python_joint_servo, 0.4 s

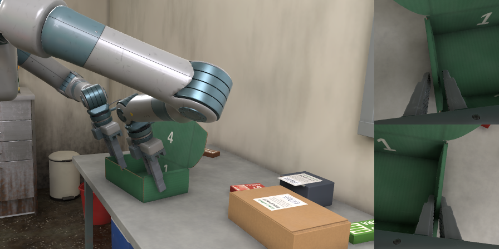R joints 67 40 -104 128 -145 79 -86, 497 -157 41, 37 3 -93, 6 -100 -1, 10. L joints 58 29 -94 127 34 -96 101, 477 86 46, 37 2 -93, 6 -100 0, 26. Torso joints 791. Base. Camera -39 -1078 434, 55 81 -19, 83 -55 4
right.servo_j([1.172, 0.702, -1.823, 2.232, -2.528, 1.386, -1.500])
right.gripper.move(0.010)
left.servo_j([1.017, 0.505, -1.649, 2.215, 0.596, -1.669, 1.760])
left.gripper.move(0.026)
torso.move(0.791)
base.move(0.000, 0.000, 0.000)

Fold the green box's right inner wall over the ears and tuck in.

right.servo_j([1.184, 0.698, -1.841, 2.227, -2.527, 1.378, -1.489])
right.gripper.move(0.008)
left.servo_j([1.182, 0.433, -1.595, 2.269, 0.869, -1.742, 1.603])
left.gripper.move(0.016)
torso.move(0.790)
